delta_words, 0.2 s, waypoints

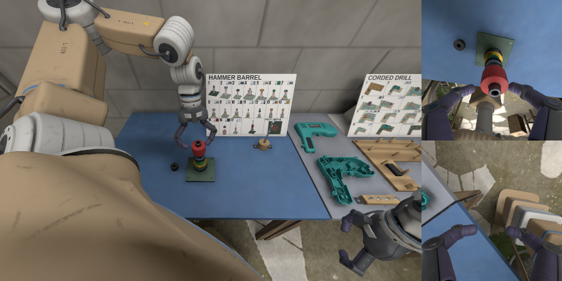R 335 442 50, 0 100 0, -58 0 -81, 46, tips 0 -32 130, 0 31 131. L -48 377 315, 6 96 -28, 97 1 24, 56, tips 0 37 136, 0 -36 136. Base. Head 43 48. Camera 541, 0 74 67, 100 0 0

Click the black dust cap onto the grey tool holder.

R left 1 close 1t500500500i500500500 L left 32 up 31 away 2 tipaway 1 cw 15 tipright 1 close 9t500495494i500505495 B500500500 E499500
